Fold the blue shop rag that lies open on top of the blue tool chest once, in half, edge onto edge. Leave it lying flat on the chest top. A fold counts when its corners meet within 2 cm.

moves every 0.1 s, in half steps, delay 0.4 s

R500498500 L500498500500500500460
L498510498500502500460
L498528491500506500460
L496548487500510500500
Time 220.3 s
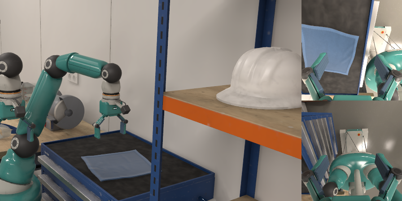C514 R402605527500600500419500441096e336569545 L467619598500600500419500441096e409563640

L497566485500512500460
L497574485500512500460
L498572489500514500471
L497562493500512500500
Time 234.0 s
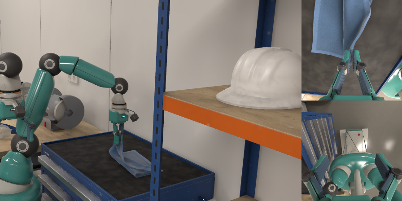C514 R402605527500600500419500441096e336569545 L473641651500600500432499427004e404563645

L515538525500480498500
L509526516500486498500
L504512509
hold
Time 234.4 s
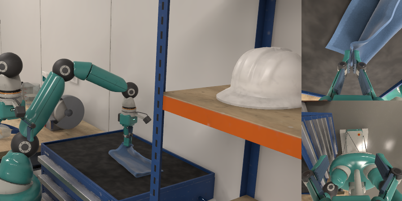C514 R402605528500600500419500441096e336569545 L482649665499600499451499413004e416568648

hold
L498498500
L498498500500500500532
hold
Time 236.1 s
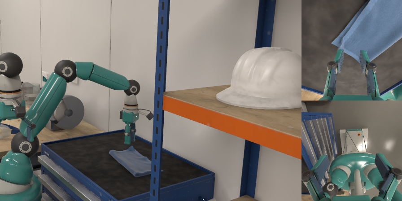C514 R402605528500600500419500441096e336569545 L483646669500600500461499408036e417569649

L480478490
hold
hold
hold
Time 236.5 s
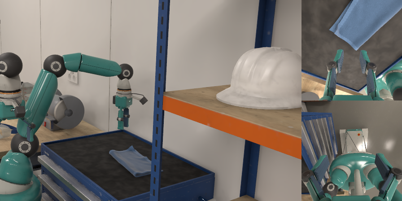C514 R401605527500600500419500441096e336569545 L474627665500600500461500408036e407564646

L512514513502498500504
L522530523502496500500
L531546529500496500500
L535554529500496498500
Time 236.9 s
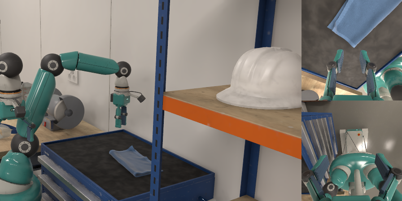C514 R402605528500600500419500441096e336569545 L473626664499600500461499408036e404563645

L531558529500494498500
L528560526500494498500
L524564521500496500500
L519564518500496500500
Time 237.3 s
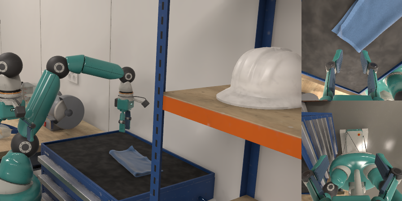C514 R402605528500600500419500441096e336569545 L477632668499600500463500407040e409565647

L512556513
L505544505
L500528502
L500514502
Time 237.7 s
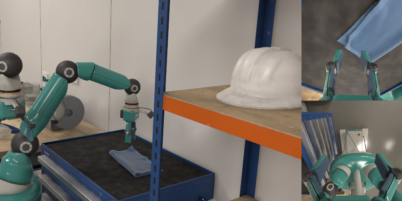C514 R402605528500600500419500441096e336569545 L484647674499600500467500406040e418570650

L500504500
L500500500
hold
hold
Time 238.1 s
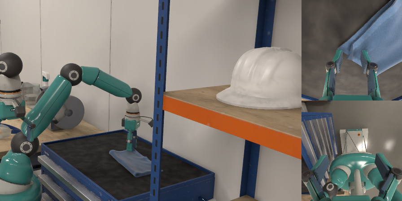C514 R402605528500600500419500441096e336569545 L485656675500600500467500405040e422573652

L500498500500500500460
hold
hold
hold
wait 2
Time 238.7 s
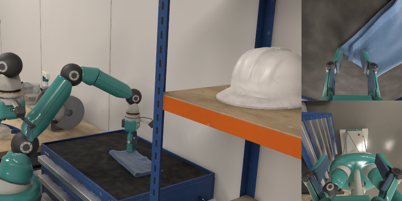C514 R402605528500600500419500441096e336569545 L485657675500600500467500405040e422573652

hold
hold
hold
hold
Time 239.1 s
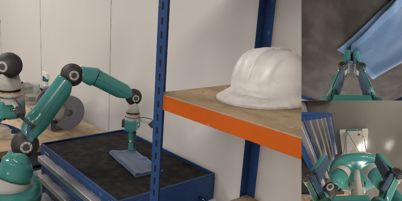C514 R402605528500600500419500441096e336569545 L485657675500600500467500405003e422573652

L495478493
L492456480
L485438464
L479430451
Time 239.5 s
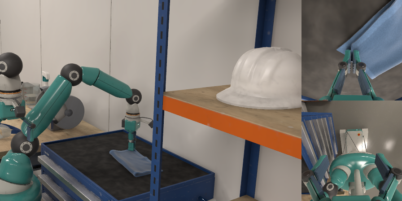C514 R402605528500600500419500441096e336569545 L485657675500600500467500405003e422573652

L477432440
L476442436
L477456442
L481468453
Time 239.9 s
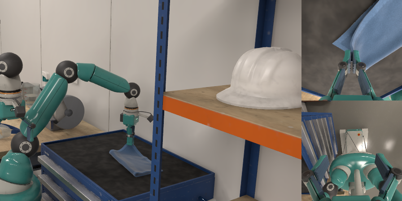C514 R402605528500600500419500441096e336569545 L483647669500600501467501405003e418570650

L489482475
L495494493
hold
hold
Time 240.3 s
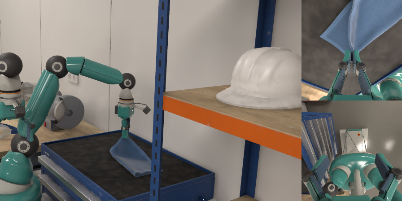C514 R402605527500600500419500441096e336569545 L478636656500600501468501405003e409564646

L500498500
hold
hold
hold
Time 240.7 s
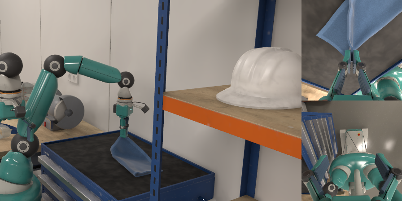C514 R402605528500600500419500441096e336569545 L477635654500600500467500405003e407564646

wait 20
L511498518
L523502539
L532518557
L536534566
L535550562500500498500
L530562553
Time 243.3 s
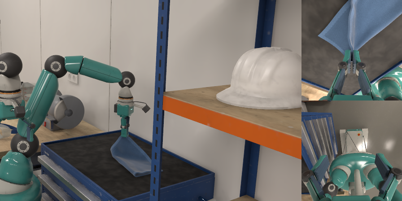C514 R401605527500600500419500441096e336569545 L479635657500600500467500405003e408564646

L521562537
L511554525
L503542515
L500528510
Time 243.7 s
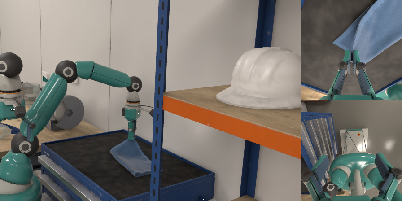C514 R402605528500600500419500441096e336569545 L486644670500600500467500405003e418569649

L499512504
hold
L500498500
hold
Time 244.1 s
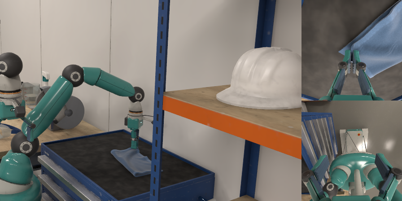C514 R402605527500600500419500441096e336569545 L488655675500600500467500405003e424574652

hold
hold
L498498500500500500523
hold
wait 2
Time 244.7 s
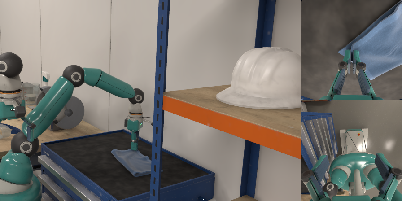C514 R402605528500600500419500441096e336569545 L488656675500600500467500405003e424574652

hold
hold
L501494504
L504488511
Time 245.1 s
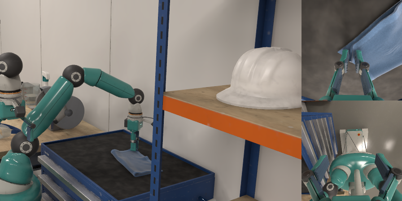C514 R402605528500600500419500441096e336569545 L488656675500600500467500405020e424574652

L505486517
L506488520
L506494522
L506502522
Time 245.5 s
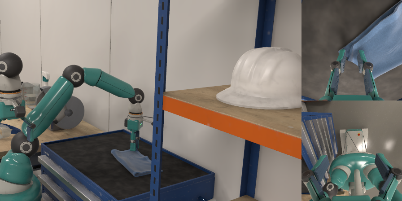C514 R402605527500600500419500441096e336569545 L489656675500600500467500405026e424574652

L507510518
L506514513
L502516509
L501512506
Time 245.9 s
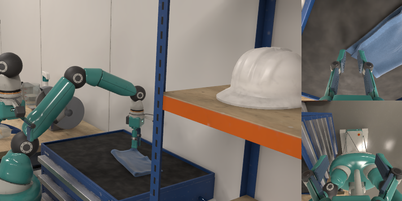C514 R402605527500600500419500441096e336569545 L490654680500600500467500405026e425576654

L500508502
hold
hold
hold
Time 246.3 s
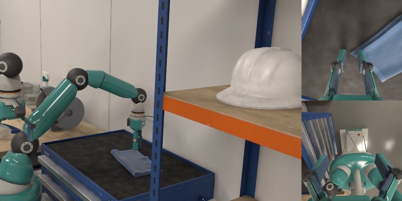C514 R402605528500600500419500441096e336569545 L491658682500600500467500405026e427578655

L498474500
L494446497500498502500
L484420487
L472406474500500500500
L459408461
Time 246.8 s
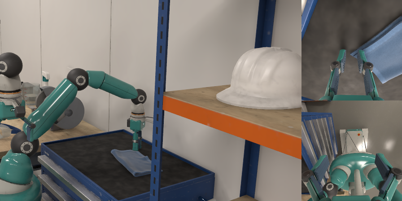C514 R402605527500600500419500441096e336569545 L491658682500600500467500405026e428578655

L448420453
L443434448
L441448448
L448462455
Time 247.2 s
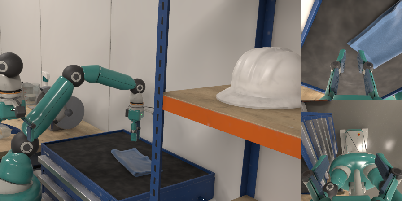C514 R402605528500600500419500441096e336569545 L488643679500600500468500405026e422573653

L460474466
L479488482
L493496495
L500498500
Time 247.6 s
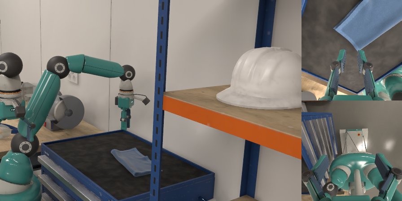C514 R402605528500600500419500441096e336569545 L478630670500600500468500405026e408564647

hold
hold
hold
hold
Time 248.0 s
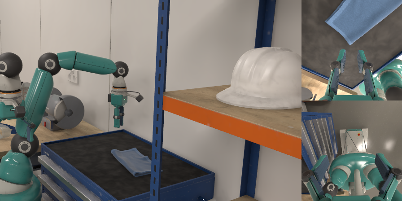C514 R402605527500600500419500441096e336569545 L470626664500600500468500405026e401562645

hold
hold
hold
hold
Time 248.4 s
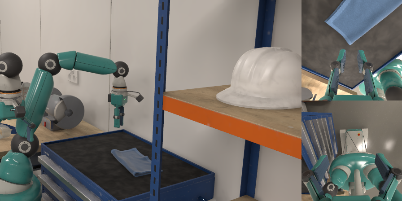C514 R402605528500600500419500441096e336569545 L471626664500600500468500405026e402562645

hold
hold
hold
hold
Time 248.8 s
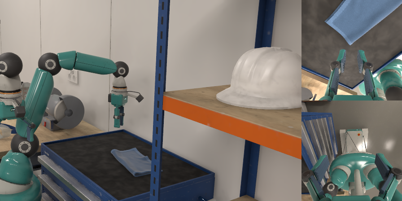C514 R402605528500600500419500441096e336569545 L471626664500600500468500405026e402562645

done
